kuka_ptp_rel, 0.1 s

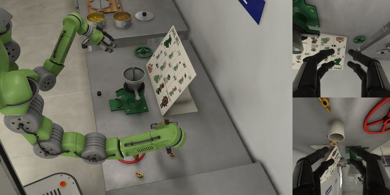R joints 24 17 40 50 97 -133 -121, 610 -237 124, 24 68 -69, -94 34 0, 52, tips 19 -39 147, 18 29 147, -18 30 147, -18 -28 147. L joints 17 -5 52 94 58 -122 -62, 595 288 249, 70 -6 -71, 8 100 0, 34, tips 18 25 146, 18 -25 146, -18 -25 147, -18 25 147. Torso joints 678. Base. Camera 86 -1045 1290, 33 62 -71, 89 -47 1

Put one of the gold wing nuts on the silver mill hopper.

R: PTP_REL {A1 1.76, A2 2.64, A3 -2.79, A4 -1.87, A5 -1.13, A6 0.66, A7 -3.13}
R: GRIP(37.3)
R: SET_thumb({thumb_x 0.0, thumb_y 3.9, thumb_z 0.0})
R: SET_index({index_x 0.0, index_y -1.7, index_z 0.0})
R: SET_middle({middle_x 0.0, middle_y -2.7, middle_z 0.1})
R: SET_ring({ring_x 0.0, ring_y 1.1, ring_z 0.1})
L: GRIP(34.4)
